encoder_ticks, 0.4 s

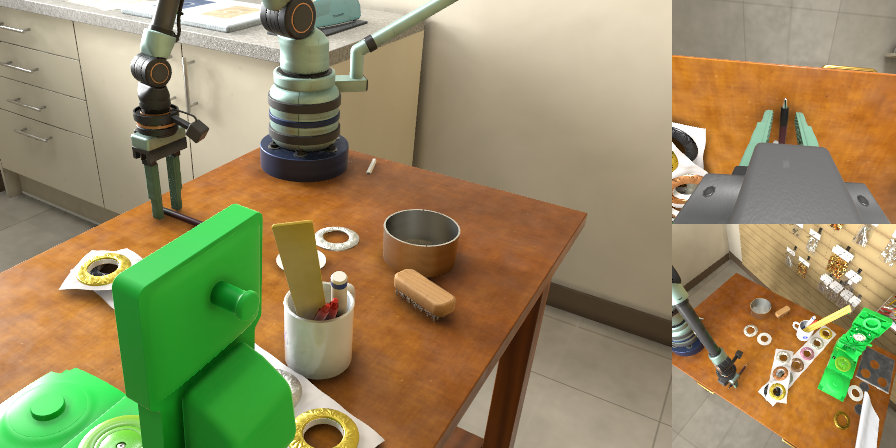R joints 56 26 130 24 79, 177 -265 16, 0 0 -100, -70 72 0, 30. Camera 1170 -200 520, -85 20 -48, 21 98 2
2688,2347,3528,2317,2952,30

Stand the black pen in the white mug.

2688,2357,3527,2308,2952,30
